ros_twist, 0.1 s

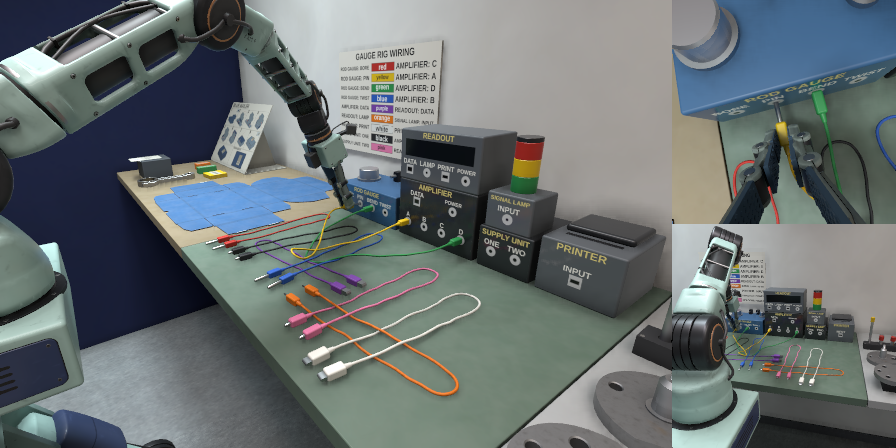R 716 255 58, 39 0 -92, 0 -100 0, 12. Base. Camera 131 -537 355, 54 77 -35, 81 -58 -3

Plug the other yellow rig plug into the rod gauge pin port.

twist: {linear: {x: 0.026, y: 0.006, z: -0.004}, angular: {x: 0.00, y: 0.00, z: 0.00}}
gripper: {position: 0.000}
cmd_vel: {linear: {x: 0.000, y: 0.000}, angular: {z: 0.00}}
